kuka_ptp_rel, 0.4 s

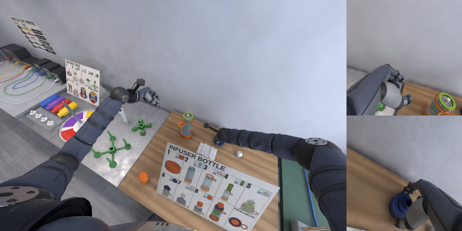R joints 67 23 -115 68 -147 54 -71, 612 -193 22, 0 0 -100, 90 -44 0, 61, tips 15 7 124, 24 82 125, 6 83 125, -9 40 62, -21 40 56. L joints 27 36 -20 100 47 -57 53, 623 201 274, 18 -64 -75, -97 -26 -1, 16, tips 15 -25 125, 15 -68 126, 6 -43 74, -10 -41 66, -21 -39 60. Torso joints 844. Base. Camera 127 15 752, 65 13 -75, 20 -98 0

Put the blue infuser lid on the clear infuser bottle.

R: PTP_REL {A1 4.58, A2 1.35, A3 1.44, A4 7.13, A5 3.17, A6 6.91, A7 -0.05}
R: GRIP(45.7)
R: SET_ring({ring_x -0.9, ring_y -0.2, ring_z -3.8})
R: SET_little({little_x -0.8, little_y 0.3, little_z -2.7})
L: PTP_REL {A1 -0.04, A2 0.05, A3 0.04, A4 0.00, A5 0.07, A6 0.04, A7 -0.04}
L: GRIP(16.0)
